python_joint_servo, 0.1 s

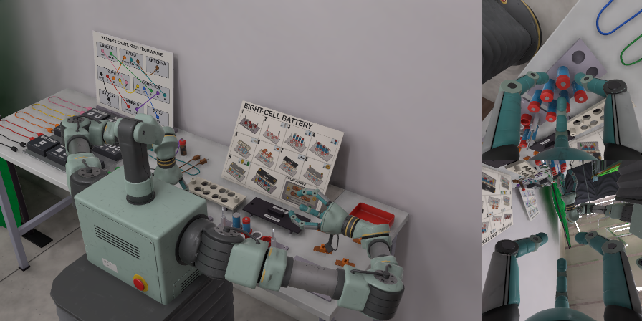R joints 63 66 -78 98 -24 69 12, 447 -184 230, 0 100 1, -71 -1 71, 51, tips 0 -34 146, 29 16 147, -29 17 147. L joints 83 60 -90 125 -130 105 107, 390 280 84, -1 0 -100, 27 96 0, 47, tips 0 32 146, 28 -16 147, -27 -16 146. Torso joints 343. Base. Camera -717 -860 1263, 67 51 -55, 59 -81 -3
right.servo_j([1.093, 1.150, -1.361, 1.706, -0.423, 1.211, 0.208])
right.gripper.move(0.051)
right.move_thumb(0.000, -0.034, 0.146)
right.move_index(0.029, 0.016, 0.147)
right.move_middle(-0.029, 0.017, 0.147)
left.servo_j([1.446, 1.053, -1.577, 2.189, -2.261, 1.836, 1.860])
left.gripper.move(0.047)
left.move_thumb(0.000, 0.032, 0.146)
left.move_index(0.028, -0.016, 0.147)
left.move_middle(-0.027, -0.016, 0.146)
torso.move(0.343)
base.move(0.000, 0.000, 0.000)

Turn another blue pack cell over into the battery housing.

right.servo_j([1.095, 1.104, -1.361, 1.767, -0.400, 1.083, 0.266])
right.move_middle(-0.029, 0.017, 0.146)
left.servo_j([1.402, 1.051, -1.582, 2.180, -2.290, 1.795, 1.885])
left.gripper.move(0.040)
left.move_thumb(0.000, 0.028, 0.146)
left.move_index(0.024, -0.014, 0.147)
left.move_middle(-0.023, -0.014, 0.146)
